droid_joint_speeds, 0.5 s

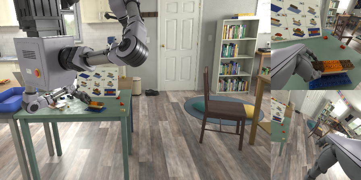R joints 53 99 123 -74 98 -147, 278 -354 565, 0 0 -100, 100 0 0, 96, tips 15 -12 123, 26 105 124, 5 106 125, -16 106 122, -40 102 103. L joints -12 11 116 23 -58 42, 448 244 58, 18 -60 -78, -91 -41 11, 14, tips 14 -25 124, 22 -65 125, 5 -45 63, -12 -43 56, -28 -40 51. Torso joints 737. Base. Camera -571 -1009 668, 76 57 -31, 59 -81 -3

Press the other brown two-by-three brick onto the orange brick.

[0.00, 0.00, 0.00, 0.00, 0.00, 0.00, 0.00, 0.000, 0.000, 0.000, 0.000, 0.000, 0.000, 0.000, 0.000, 0.000, 0.000, 0.000, 0.000, 0.000, 0.000, 0.000, 0.00, 0.00, 0.02, 0.00, -0.02, 0.01, 0.83, -0.007, 0.052, 0.015, 0.004, -0.050, 0.020, 0.000, 0.000, 0.000, 0.000, 0.000, 0.000, 0.000, 0.000, 0.000, 0.000, 0.000, 0.000, 0.000]
